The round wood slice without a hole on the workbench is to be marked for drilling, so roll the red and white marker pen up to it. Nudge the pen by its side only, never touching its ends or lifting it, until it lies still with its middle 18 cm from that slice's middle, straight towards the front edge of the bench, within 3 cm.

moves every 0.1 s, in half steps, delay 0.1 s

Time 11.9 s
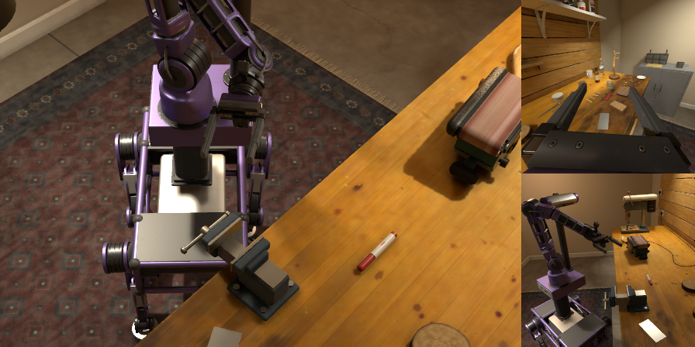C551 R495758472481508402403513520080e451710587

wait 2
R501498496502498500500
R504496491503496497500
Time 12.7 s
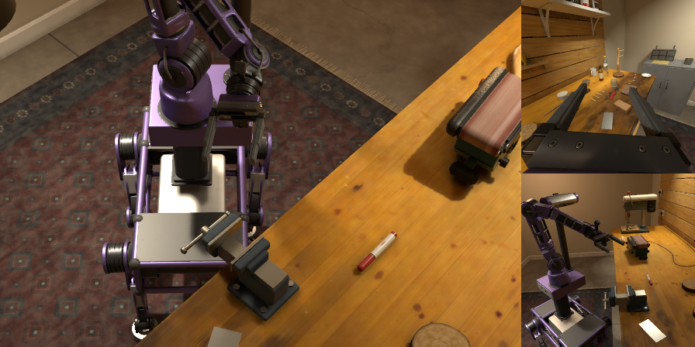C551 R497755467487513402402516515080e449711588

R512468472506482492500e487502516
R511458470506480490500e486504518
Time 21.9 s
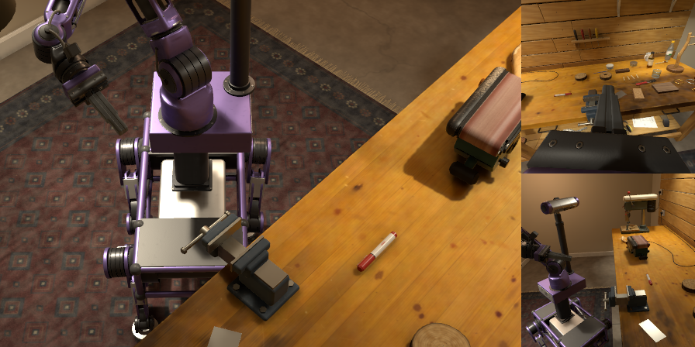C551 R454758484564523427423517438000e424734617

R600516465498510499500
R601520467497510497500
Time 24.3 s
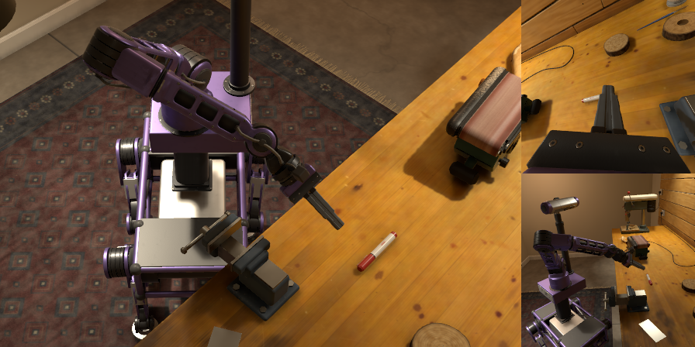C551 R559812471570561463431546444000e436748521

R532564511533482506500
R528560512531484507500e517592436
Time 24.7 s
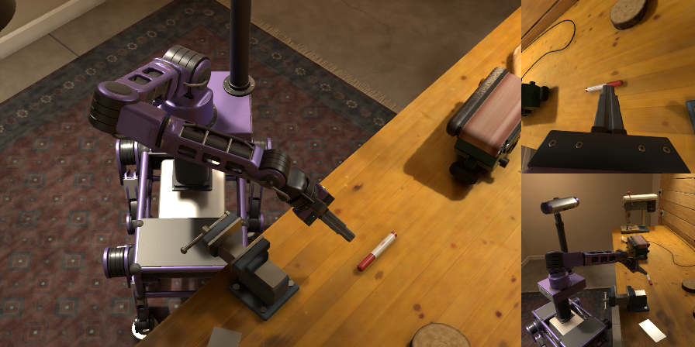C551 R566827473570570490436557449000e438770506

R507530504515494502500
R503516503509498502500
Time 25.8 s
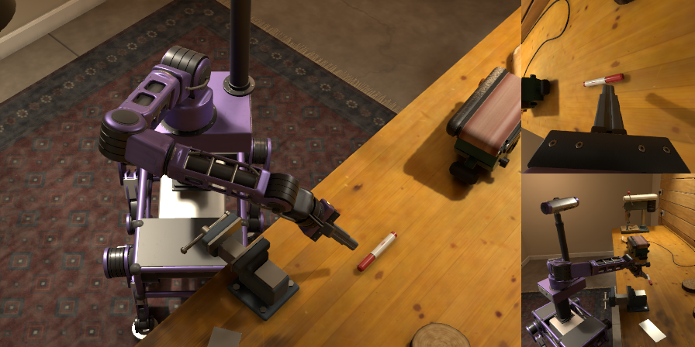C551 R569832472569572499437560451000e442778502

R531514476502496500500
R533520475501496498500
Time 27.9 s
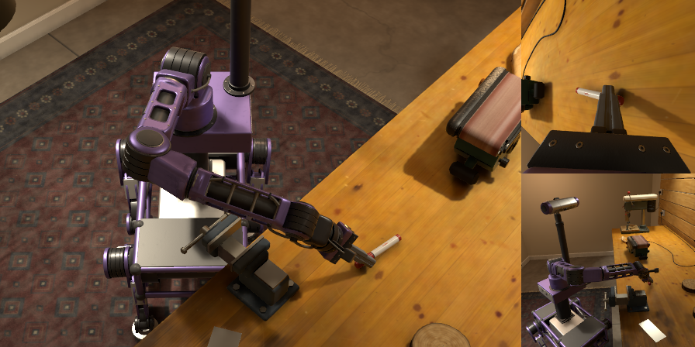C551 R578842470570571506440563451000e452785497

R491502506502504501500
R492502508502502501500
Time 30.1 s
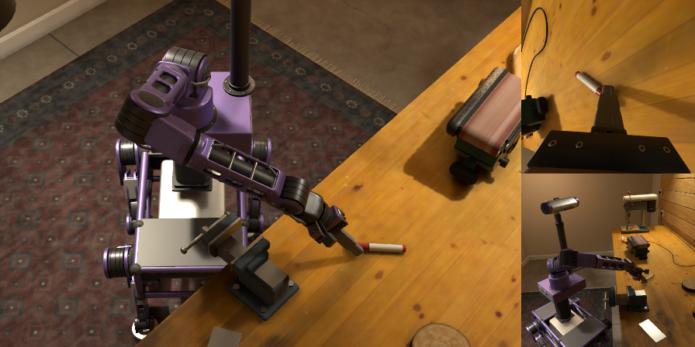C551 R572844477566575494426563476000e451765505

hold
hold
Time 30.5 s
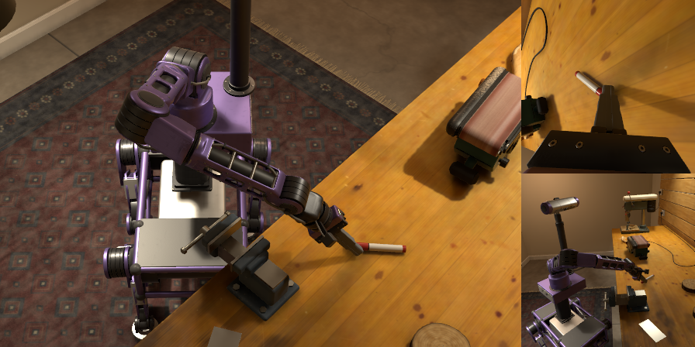C551 R572843477566575494426563476000e451765505

R500500510
R500500510
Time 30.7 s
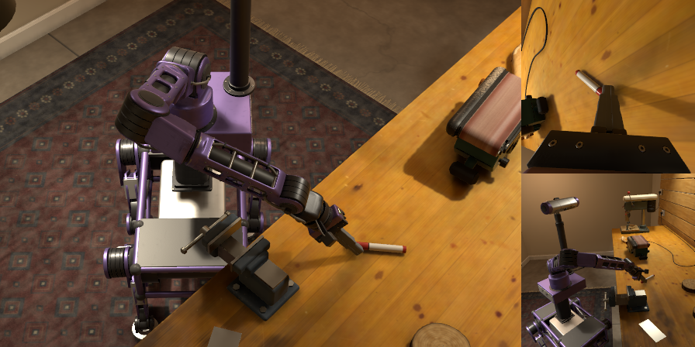C551 R572843478566575494426564476000e452764505

R500500508
R501498506
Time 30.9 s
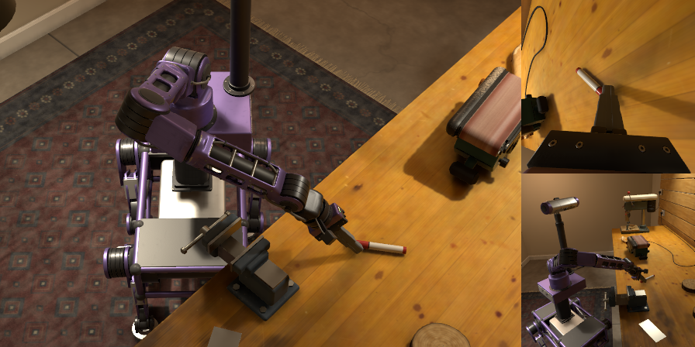C551 R572843479566575494426563476000e452764506

R500494502
R501490498
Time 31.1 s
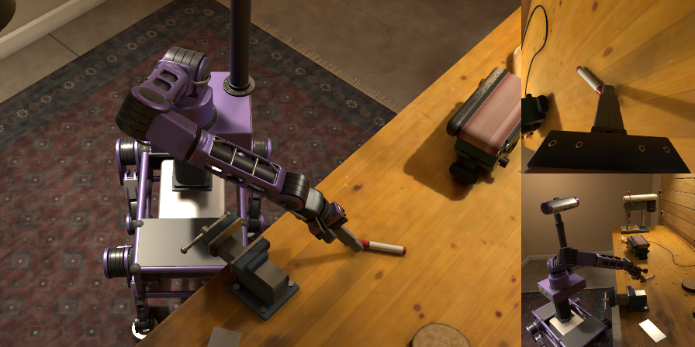C551 R572843479566575494426563476000e452763506

R501484498502504500500
R507472502507512496500
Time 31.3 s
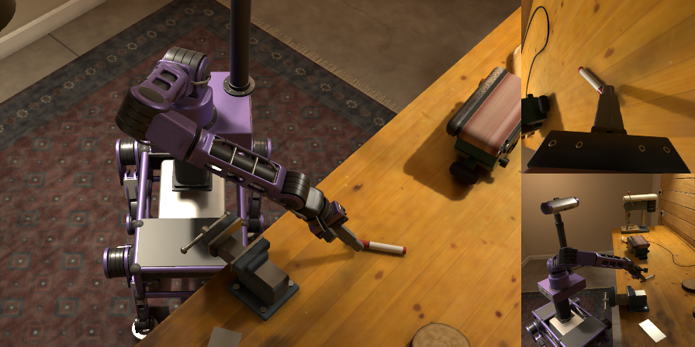C551 R573840479567574493426564479000e452763506

R513464509513518495500
R523470517516522496500
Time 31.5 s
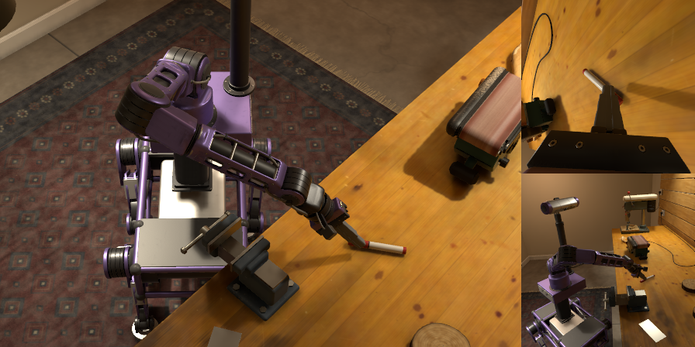C551 R574837480567573492426567489000e452759508

R531480523514522497500
R534492529514518497500e525492500
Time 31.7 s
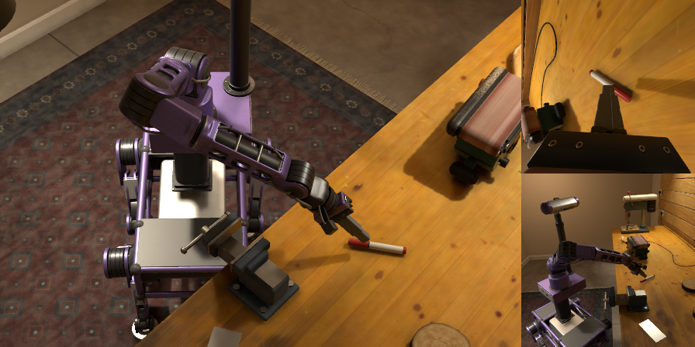C551 R578835483568573490426568498000e456754511

R534502529514516497500e503540472
R530512528512516497500e493574456
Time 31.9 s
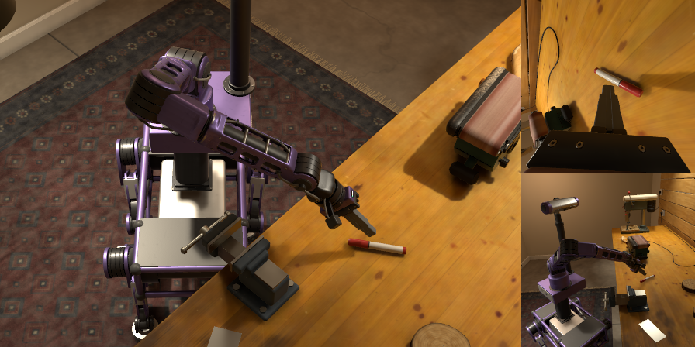C551 R582836487568573490427568505000e457758508

R527516524509514496500e490592453
R516514513505510497500e491580463
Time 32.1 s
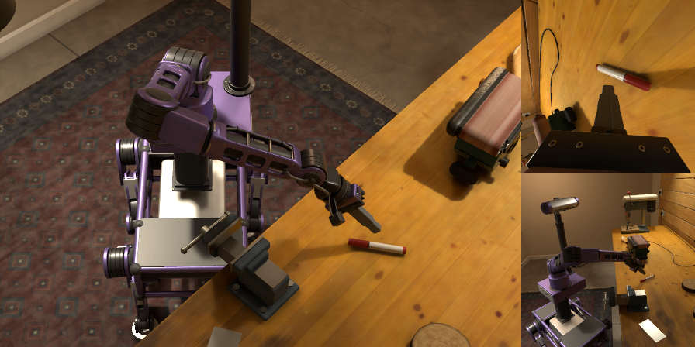C551 R584837489568572490428569510000e456768502

R508512506e495554479
R503506503e498526490
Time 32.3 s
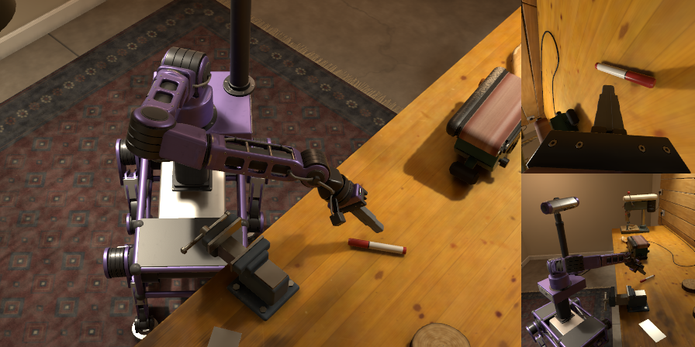C551 R585838490568572489429569512000e455775500

R500504502
hold
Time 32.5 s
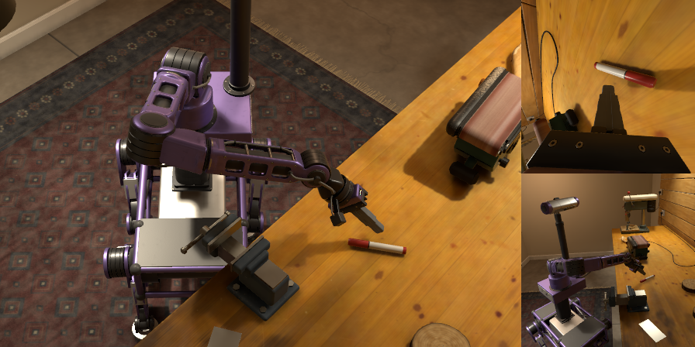C551 R585839490568572489429569512000e455776500

hold
R500506500e499510496
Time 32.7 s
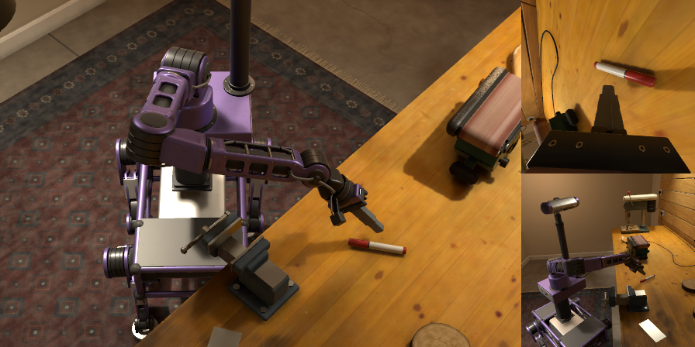C551 R585839490568572489429569512000e455776500

R500512500e496522493
R500522498e498532490
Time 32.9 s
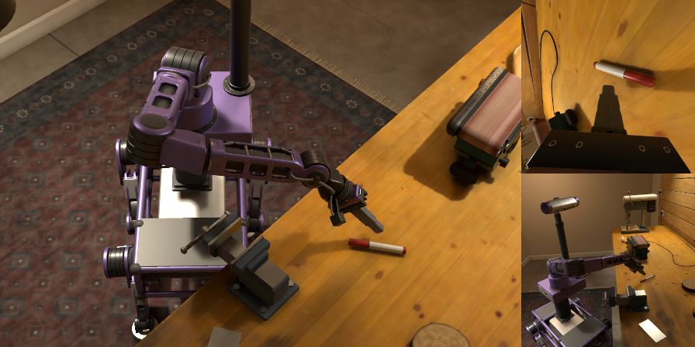C551 R585840490568572489429569512000e455778499

R499526496e498534490
R497520488500502500500e497520495
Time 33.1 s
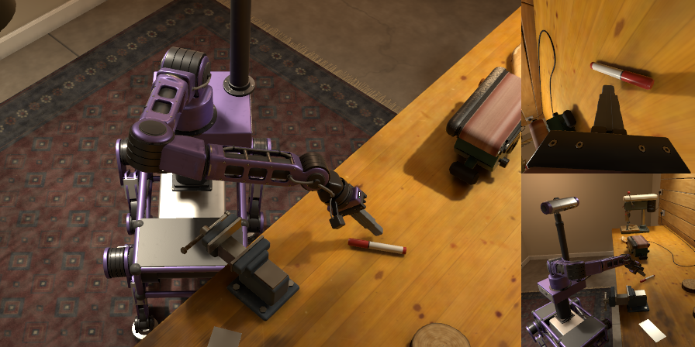C551 R585843489568572489429569512000e455782498

R497510480e500498500
R496504476e503480505
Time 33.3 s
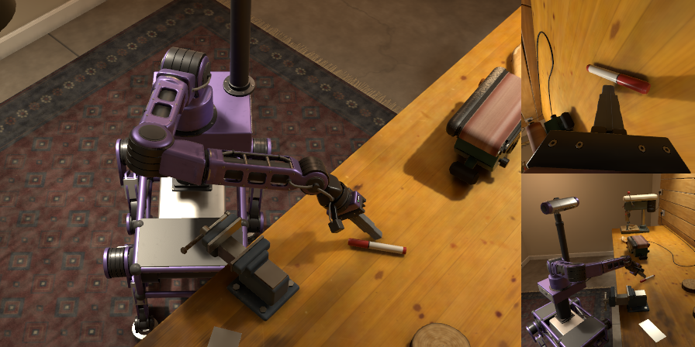C551 R584844487568572488429569512000e455782498

R495502472e502474508
R494500468500500498500e500480506
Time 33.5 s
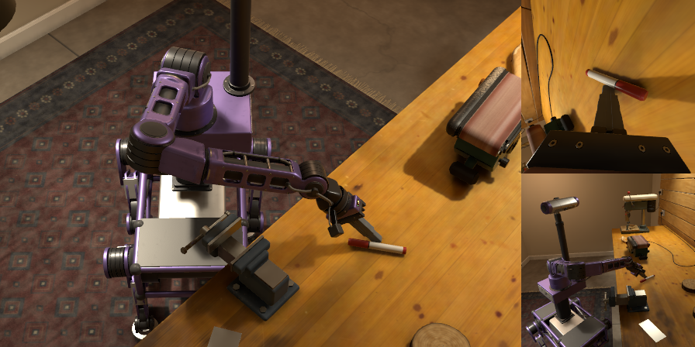C551 R584844483568572488429569512000e455779498

R494500467e494496501
R493500465500500498500
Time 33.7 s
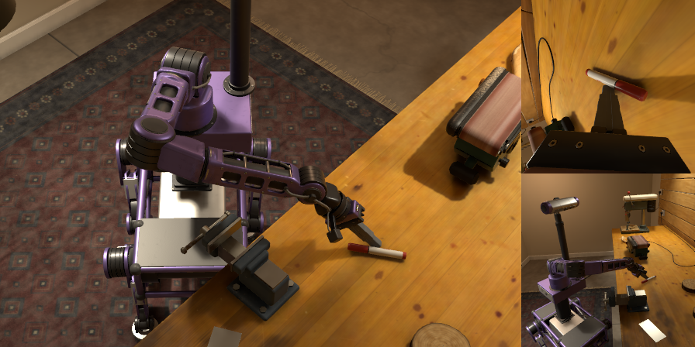C551 R583844480569571488430570512000e455778499

R494500467
R494500467500500498500e494506500
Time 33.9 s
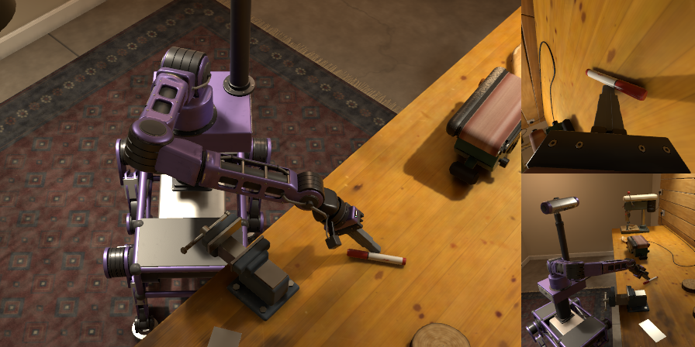C551 R583844477569571488430570512000e454781498

R494500468e500494502
R495500472500500498500e498500500
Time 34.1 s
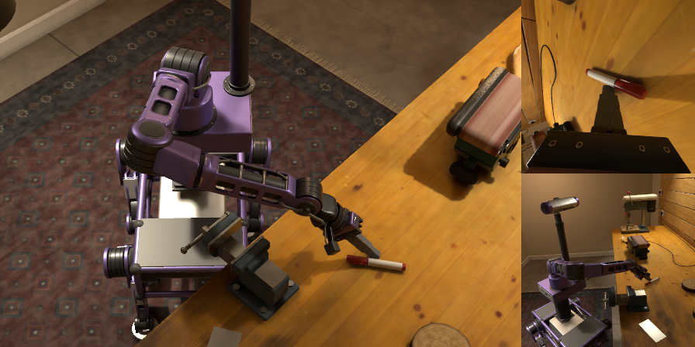C551 R582844472570570488431571512000e454780498

R496500476e498508499
R498500482
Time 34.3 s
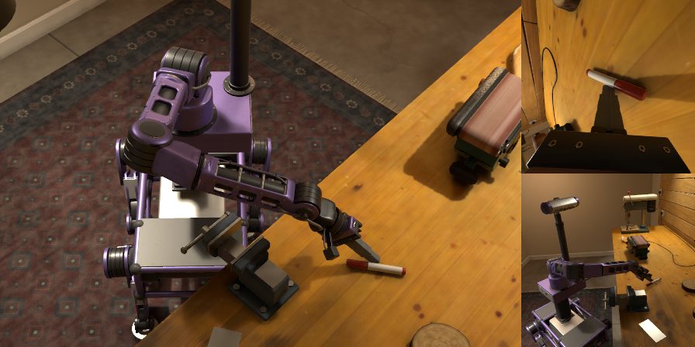C551 R582844470570570488431571512000e453781498

R500498490
R499500496
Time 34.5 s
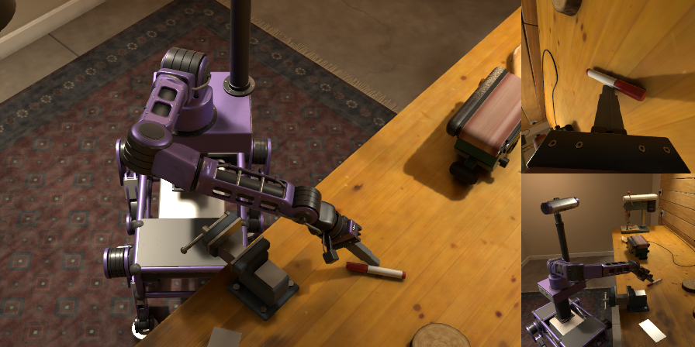C551 R582844469570570488431571512000e453782498

hold
hold
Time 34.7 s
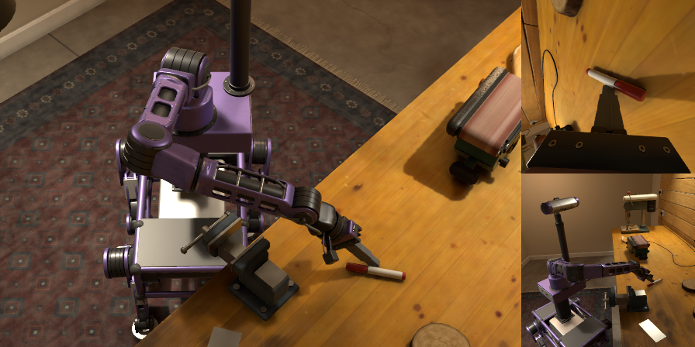C551 R581844469570570488431571512000e453782498

hold
R499500496
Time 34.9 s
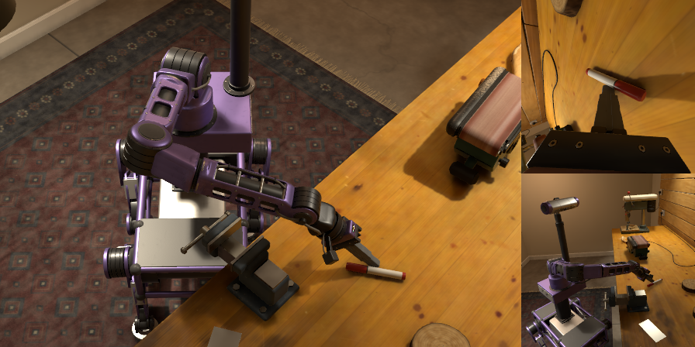C551 R581844469570570488431571512000e453782498

R497500488500500498500
R497500478e500500500
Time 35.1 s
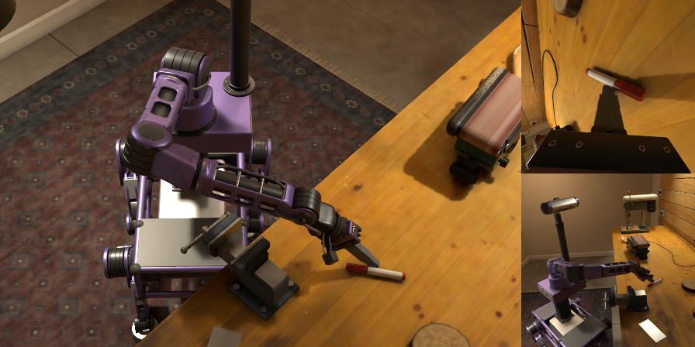C551 R581844467571570488431572512000e453783498

R495500470500502498500e502492501
R494500467e500500500
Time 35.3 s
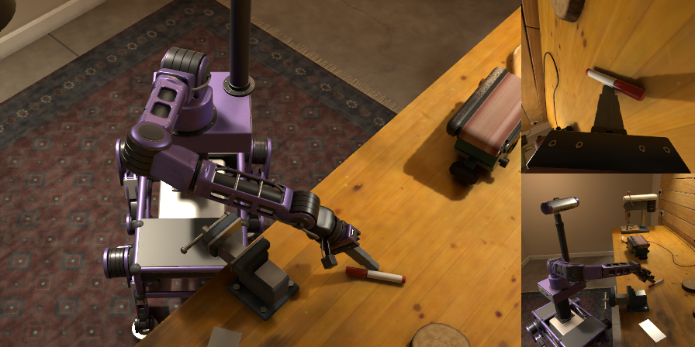C551 R581844465571569488432572512000e453782498

R491500465500502498500
R493502465500502498500e499514496
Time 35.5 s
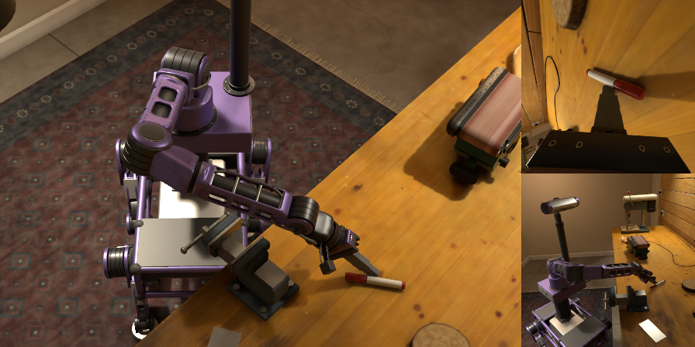C551 R580844460572569487433573513000e453783498

R493500465500502498500e502502500
R494500468500502498500e502502500
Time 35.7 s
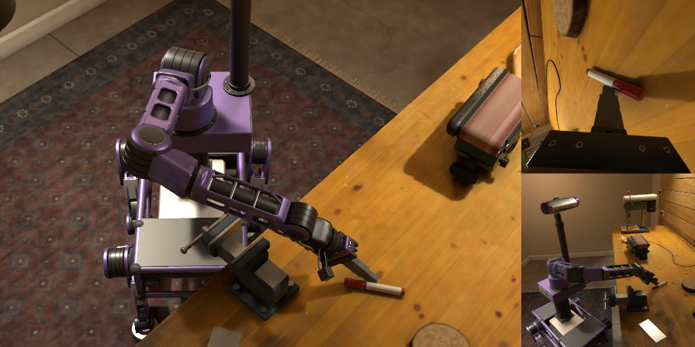C551 R579844456572568486433573513000e453784497

R493500473500502498500
R494500477
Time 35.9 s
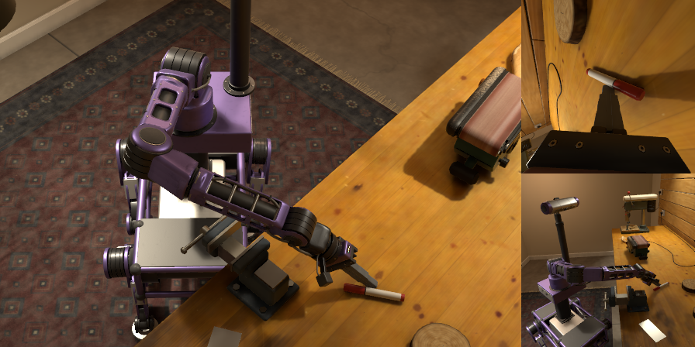C551 R578844453572568486434574513000e453785497

R497500480
R499500488
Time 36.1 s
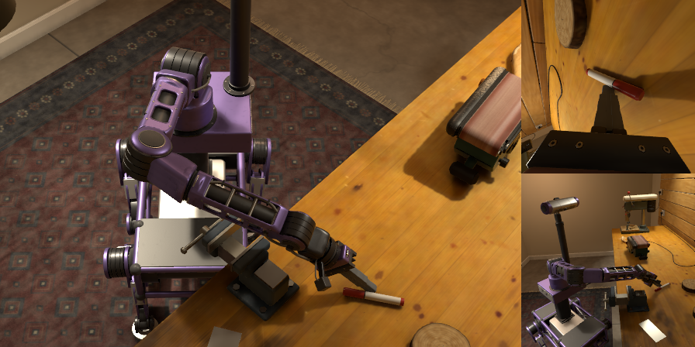C551 R578844452572568486434574513000e453786497

R499500494500502498500e502490501
hold
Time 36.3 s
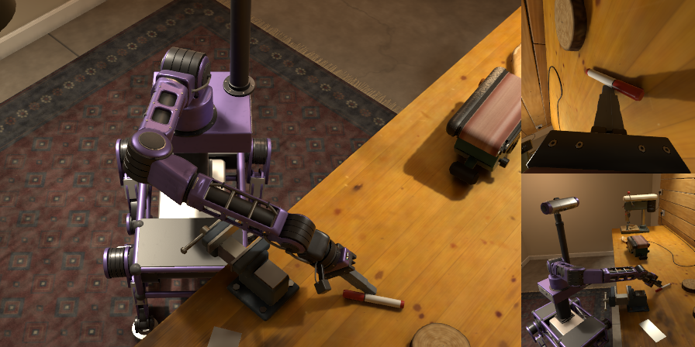C551 R578844451573567485434574514000e453786497

hold
hold
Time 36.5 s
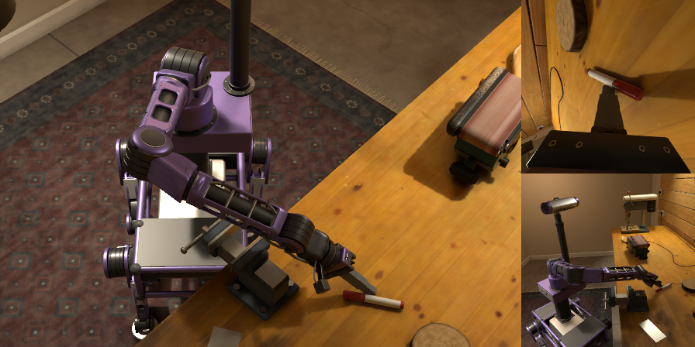C551 R578844451573567485435574514000e453785497

R500500500
hold
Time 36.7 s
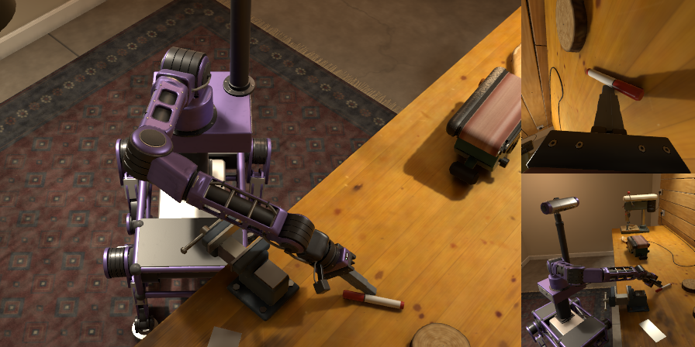C551 R578844451573567485435574514000e453785497

hold
R502494508
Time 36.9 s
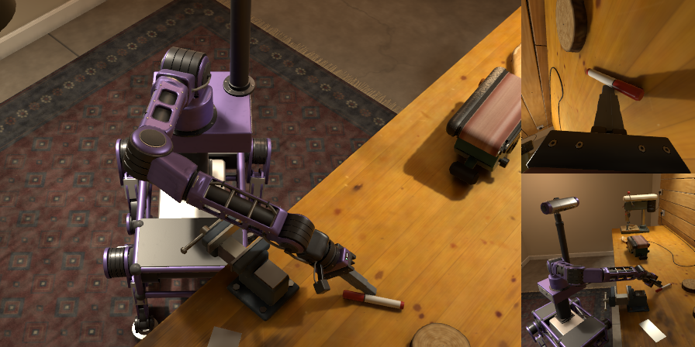C551 R578844451573567485435574514000e453785497

R504486516
R504470524
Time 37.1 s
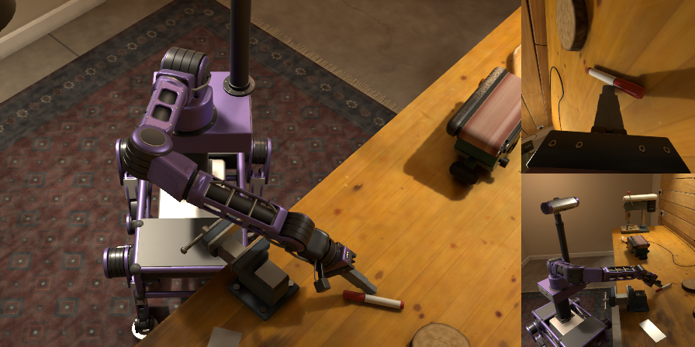C551 R578843453573567485435574514000e453783497

R504452526500500500540
R502438526500500500540
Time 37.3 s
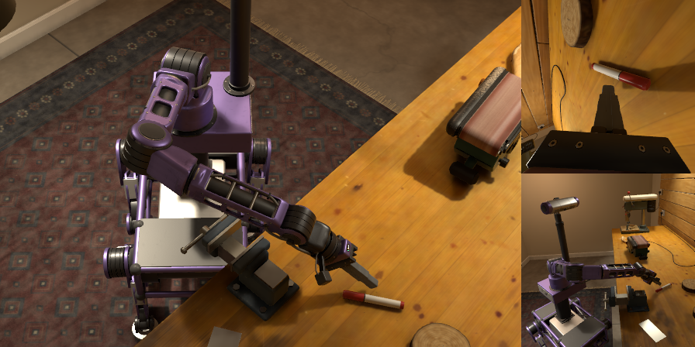C551 R579836456573567485435574514011e453779499

R498432523500500500540
R496428524500498500540
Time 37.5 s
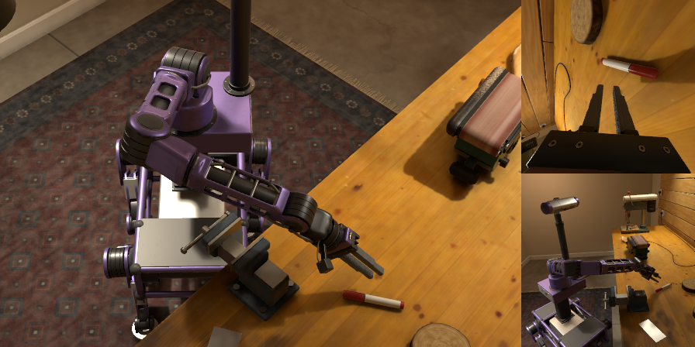C551 R578830458573567485435574514032e452774501

R497432521500498500540
R496448516500500500533
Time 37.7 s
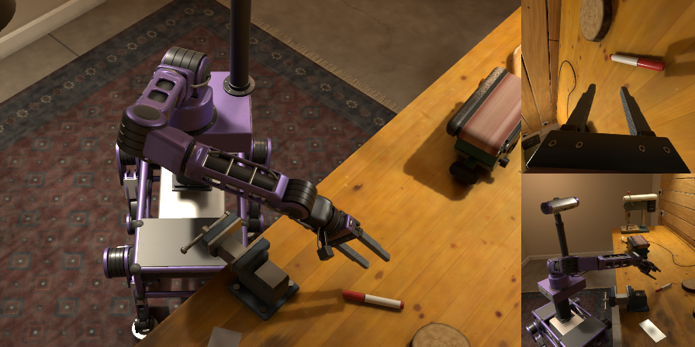C551 R578822461573567485434574513061e451770502

R496466509
R499484504
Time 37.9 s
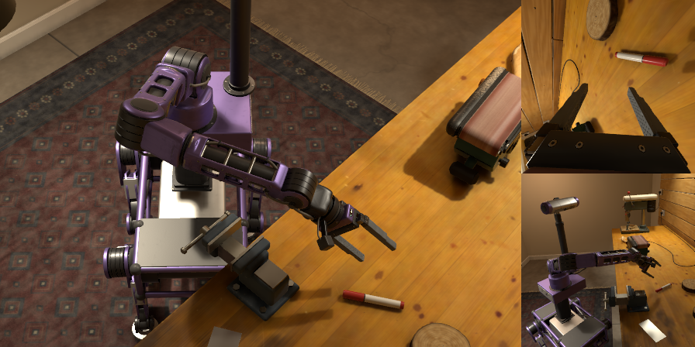C551 R577818462573567485434574513080e450768504

hold
hold
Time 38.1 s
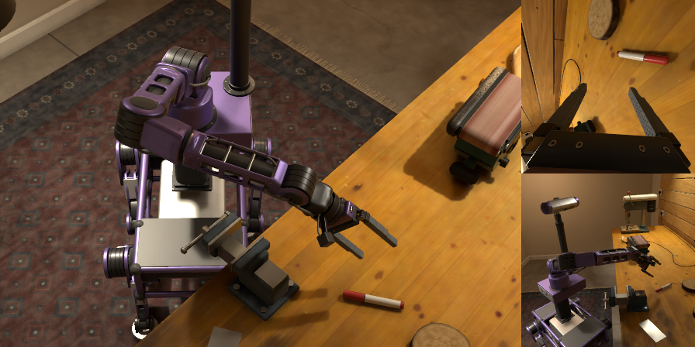C551 R578818462573567485434574513080e450768504

hold
hold
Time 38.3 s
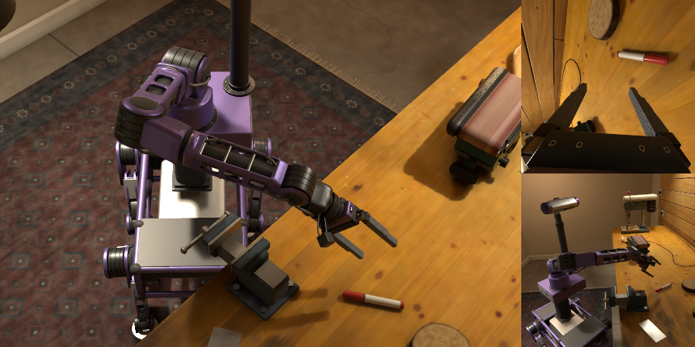C551 R578818462573567485434574513080e450768504

hold
hold
